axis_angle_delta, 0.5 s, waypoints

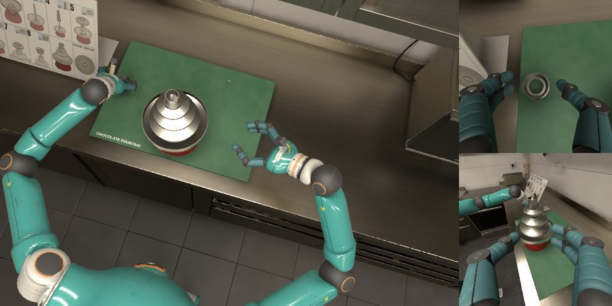R 546 -124 1176, 30 89 -35, 95 -32 0, 50, tips 0 -34 145, 12 33 147, -12 33 146. L 716 337 932, 63 9 -77, -1 -99 -13, 69, tips 0 43 146, 12 -43 146, -12 -42 147. Base. Camera 171 -125 2090, 33 3 -94, 30 -95 8

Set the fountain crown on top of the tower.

right position: 0.0 0.0 0.0; thumb: 0.0 0.0 0.0; index: 0.0 0.1 0.0; middle: 0.0 0.0 0.0
left position: 0.6 0.2 -4.9; rotation: -0.01 -0.02 1.00 0.5; gripper: 6.9; thumb: 0.0 0.0 0.0; index: 0.0 -0.1 0.0; middle: 0.0 -0.1 0.0
